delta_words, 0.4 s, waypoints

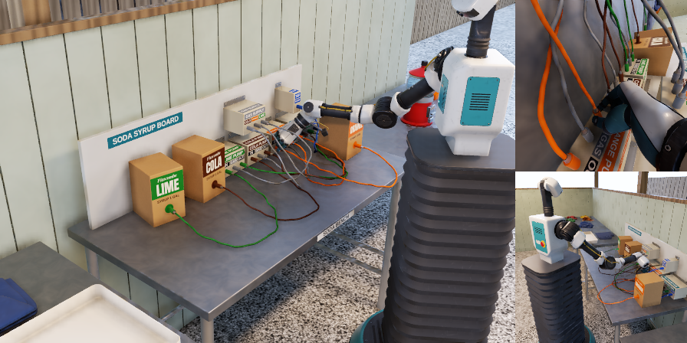R 106 992 2245, -43 76 48, -57 18 -80, 2, tips 17 34 124, 17 58 125, 7 45 62, -10 43 56, -22 42 51. Base. Camera 1053, 0 44 90, 100 -1 0

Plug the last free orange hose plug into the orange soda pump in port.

R down 1 tipleft 1 close 2t500530487i504471485m500500501r500500500l501499501 B500500500
